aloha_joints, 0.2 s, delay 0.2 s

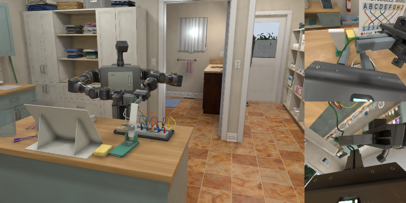R joints 89 14 -97 70 7 7 -68, 732 107 267, 44 90 -1, -84 41 34, 3. L joints 91 34 -78 85 -43 -7 89, 738 110 220, 62 -60 -51, -72 -69 -6, 32. Torso joints 719. Base. Camera 2264 120 631, -97 7 -25, 7 100 0
[1.587, 0.589, -1.361, 1.484, -0.755, -0.116, 1.559, 0.29, 1.561, 0.239, -1.696, 1.228, 0.122, 0.124, -1.191, 0.03, 0.719, 0.000, 0.000, 0.000]

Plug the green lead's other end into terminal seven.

[1.587, 0.576, -1.362, 1.472, -0.753, -0.119, 1.557, 0.29, 1.560, 0.240, -1.695, 1.229, 0.124, 0.125, -1.192, 0.03, 0.719, 0.000, 0.000, 0.000]
